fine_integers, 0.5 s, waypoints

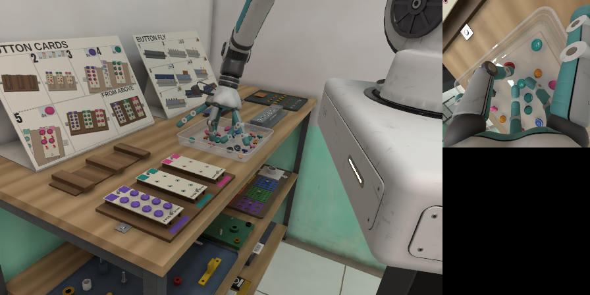R 371 -474 26, 12 32 -94, -31 -88 -34, 31, tips 0 -20 146, 109 -35 133, 16 19 147, -16 20 147, -110 -35 132. Base. Camera 264 410 393, 9 -91 -41, -99 -13 8
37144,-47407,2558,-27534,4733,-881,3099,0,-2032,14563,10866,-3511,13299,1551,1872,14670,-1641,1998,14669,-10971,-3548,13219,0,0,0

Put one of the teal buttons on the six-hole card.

37187,-47369,3517,-27536,4732,-881,2630,0,-1910,14548,10560,-3399,13496,1176,1703,14593,-1350,1843,14592,-10370,-3347,13654,0,1,0
